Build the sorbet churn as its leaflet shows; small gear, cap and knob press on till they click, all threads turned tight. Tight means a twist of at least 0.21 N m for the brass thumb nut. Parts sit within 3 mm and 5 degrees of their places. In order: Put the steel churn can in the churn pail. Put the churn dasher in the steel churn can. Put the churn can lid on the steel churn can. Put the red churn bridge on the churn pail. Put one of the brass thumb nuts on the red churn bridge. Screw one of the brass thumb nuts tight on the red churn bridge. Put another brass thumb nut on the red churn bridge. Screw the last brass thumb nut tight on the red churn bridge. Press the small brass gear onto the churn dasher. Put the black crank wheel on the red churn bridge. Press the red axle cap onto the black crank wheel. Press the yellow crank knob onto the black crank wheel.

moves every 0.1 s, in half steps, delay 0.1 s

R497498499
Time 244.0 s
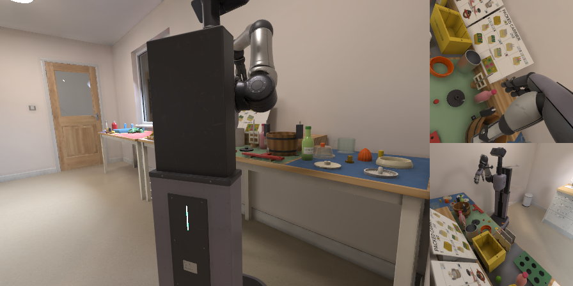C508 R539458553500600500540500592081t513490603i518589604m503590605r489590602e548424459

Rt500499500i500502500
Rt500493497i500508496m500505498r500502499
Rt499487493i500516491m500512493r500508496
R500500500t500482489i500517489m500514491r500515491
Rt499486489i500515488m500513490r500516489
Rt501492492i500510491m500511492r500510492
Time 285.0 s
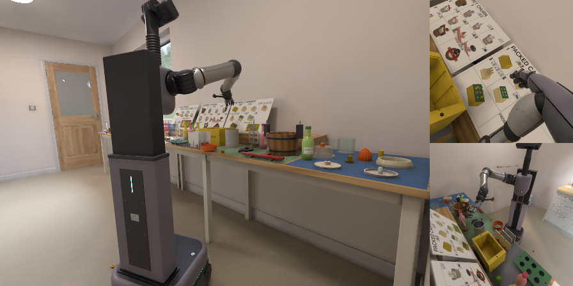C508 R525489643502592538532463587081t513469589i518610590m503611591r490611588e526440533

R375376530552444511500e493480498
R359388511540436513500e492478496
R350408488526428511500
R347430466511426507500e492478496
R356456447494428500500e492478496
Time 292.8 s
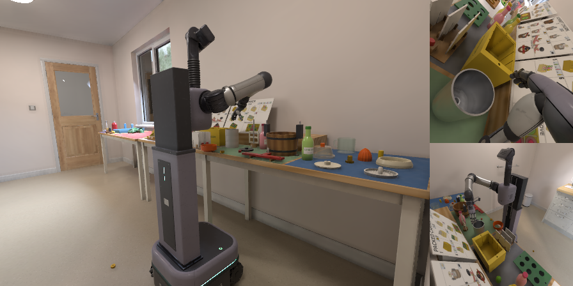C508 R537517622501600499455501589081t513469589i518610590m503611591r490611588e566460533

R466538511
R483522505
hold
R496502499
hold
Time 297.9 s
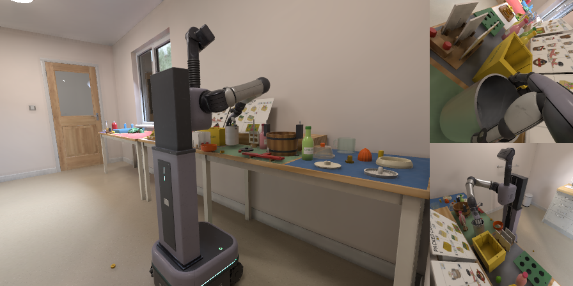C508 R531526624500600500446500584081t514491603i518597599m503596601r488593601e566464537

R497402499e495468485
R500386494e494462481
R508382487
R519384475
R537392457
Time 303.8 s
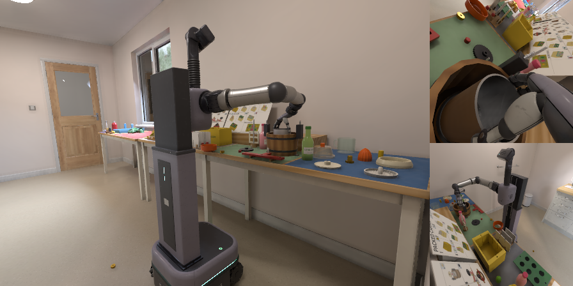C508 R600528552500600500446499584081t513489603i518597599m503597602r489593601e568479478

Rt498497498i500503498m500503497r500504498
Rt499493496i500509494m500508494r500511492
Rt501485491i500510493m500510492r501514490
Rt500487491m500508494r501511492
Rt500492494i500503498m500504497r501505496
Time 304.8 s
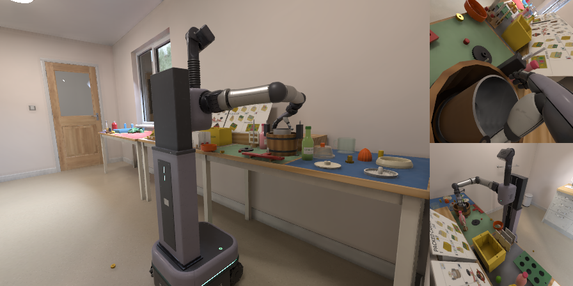C508 R600526552499600501447499584081t513471591i518608591m503609592r490609590e568478478

R497396503
R497404503
R498426501
R498454501
hold
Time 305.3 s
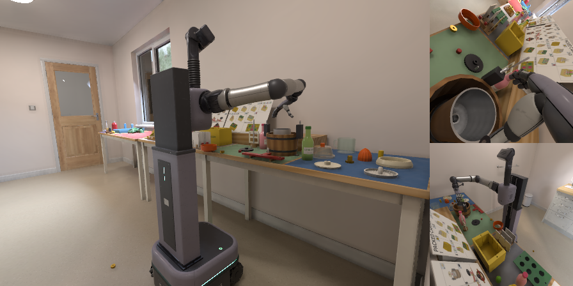C508 R600509552500600500447500585081t513471591i518608591m503609592r490609590e568475478

hold
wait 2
R498498501
Rt500501502i500498503m500499501r500498501
Rt500507506i501492508m501495505r499479508
Rt500513509i502486510m501488509r500445502
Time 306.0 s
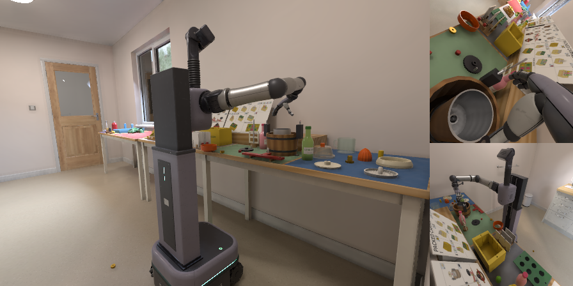C508 R600507552500600500447500584081t513472593i518606594m503607594r489603593e568474479

Rt501516510i502486509m502484511r501433478
Rt502512507i501488506m501486508r502451462
Rr502478468
Rt499503501r501495485
Rr501499495
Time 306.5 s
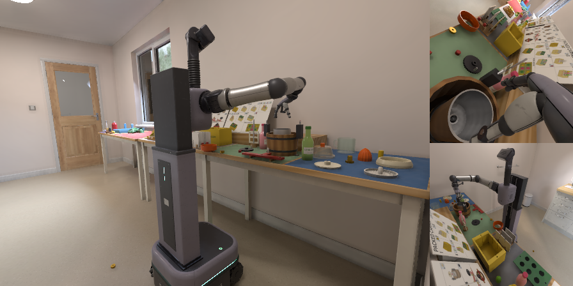C508 R600507552500600500446500584081t514489603i520590604m505590605r491534560e568474479

R496494501t498503501i500497501m500497500r500500495
R494466502i500497501
R485442505t500506501i500496501m500496500
R453450519500494500500t500507502i500497501m500498501
R414482533500490500500t500517503i500493502m500493501r500500498
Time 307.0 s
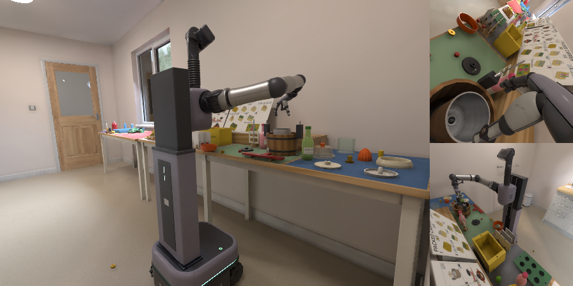C508 R599502553500600500446500584080t513494604i520586605m505586605r491534555e568473479

R382520545500484500500t500503500i500496500m500495500r500500501
R365544550500484500500t500500499r500500501
R359558552500482500500t500496498m500496499
R355564553500482500500t500500499i500498499m500495500
R355566553502482499500t500503500i500496500m500495500
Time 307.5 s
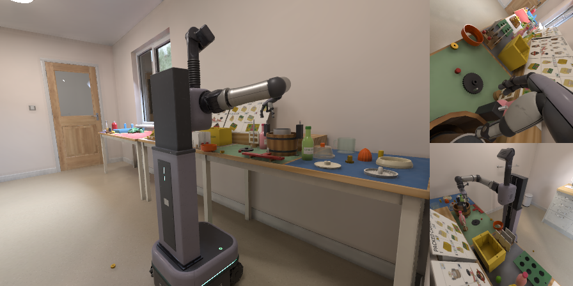C508 R575508562501600499438501578067t513500605i520580605m505578605r491534556e567473477

R353566552503482501500t500504500i500496500m500495500e511506522
R355566552503482501500t500504500i500495500m500495500e516508533
R355566553501482502500t500504500i500492500m500495500
R355566553500482500500t500504500i500496500m500495500
R355566553500482500500t500508500i500495500m500495500
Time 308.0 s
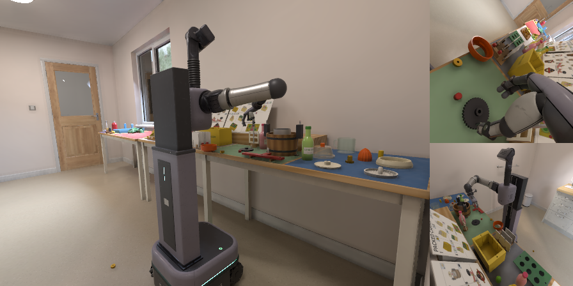C508 R548521572501600499429501570053t513505605i520571605m505571605r491534556e570474484

R353564554503482501500t500504500i500496500m500495500
R353564554501482502500t500506500i500495500m501495500e523492614
R355566553501482502500i500495500m501495500e516492631
R355566553501482502500t500504500i500495500m500495500e506496647
R357566553502482499500t500504500i500495500e496498654
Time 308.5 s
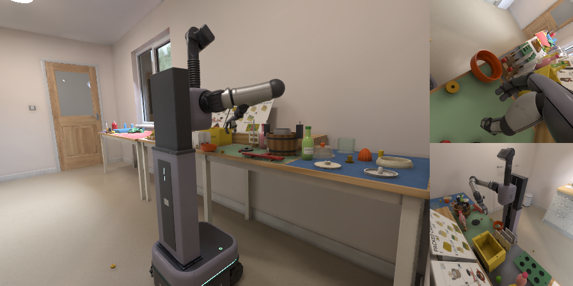C508 R521533582500600499421501562038t513513605i520565605m506563605r491534556e574472507

R362564549502484499500t500504500i500496500
R387562540503486501500t500502500i500498500m500499500
R417558530501490502500t501511498i500494499m500494499r500500498
R451542517t500502500i500499500m500499500r500499500
Ri500501500m500501500r500500501
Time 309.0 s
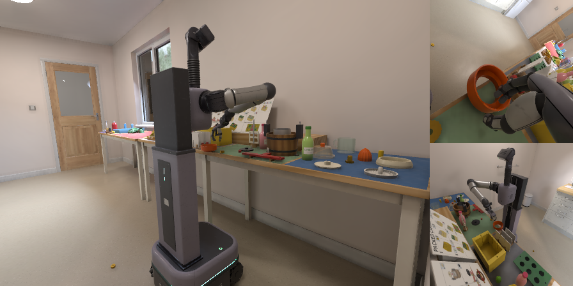C508 R502544589500600500416500555025t513521604i520558605m505558605r491534555e571472528

Rr500500501
hold
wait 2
R498500501
R498502501
R498512501
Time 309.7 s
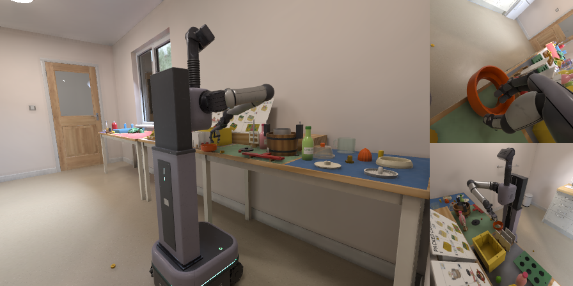C508 R500546590500600500416500554030t513518605i520561605m505561605r491534556e570473532

R498522501
R498532501
R498536501
R498538501
R499536503t500506500i500496500m500496500
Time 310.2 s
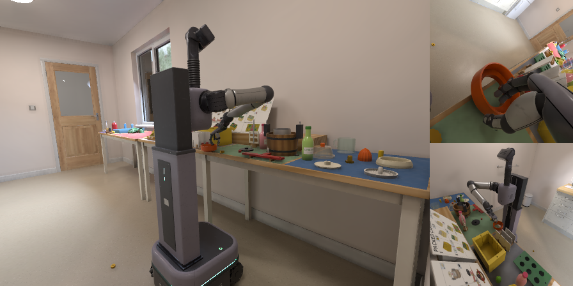C508 R500551590500600500416500554030t513518605i520561605m505561605r491534556e570475533

R499526503i500495500m500495500
Rt500506500i500495500m500495500
Rt500505500i500495500m500495500
Rt500505500i500495500m500495500
Rt500505500i500495500m500495500
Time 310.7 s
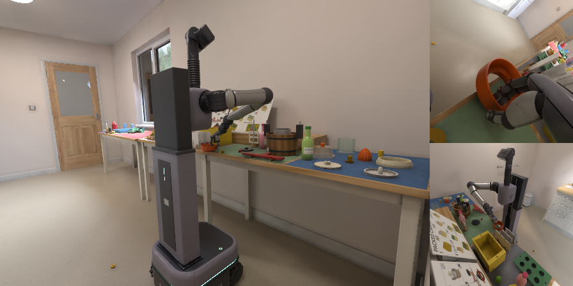C508 R500555590500600500416500554014t513527605i520553605m505553605r491534556e570478535

Rt500505500i500495500m500495500
Rt500505500i500495500m500495500
Rt500505500i500495500m500495500
R500498500t500506500i500494500m500495500
R508490506t500501500i500494500
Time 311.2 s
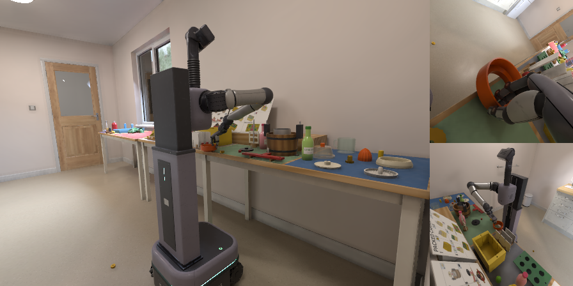C508 R500555590500600500416500554002t513532605i520547606m505547606r491534556e570478535

R517484514t501508497i499497498m500497498r500500499e505500488
R533484525t501516493i498494497m499494496r500500497
R547488536t502523490i498493496m499492495
R557494543t502520491i498492496m499491495
R563496547i498490496m500490495r500500498
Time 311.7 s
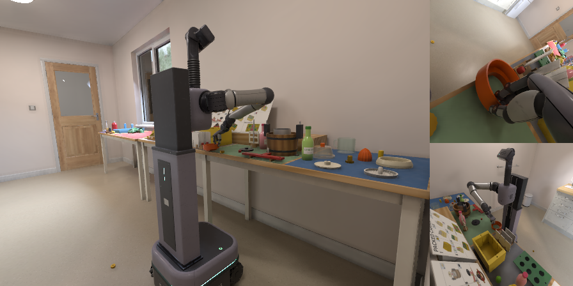C508 R506553595500600500416500554000t512535604i520546605m505546605r491534553e571478532

R565498549r500500498
R565498549r500500498
R567498548502500499500e503530497
R565498549r500500498
R565500549
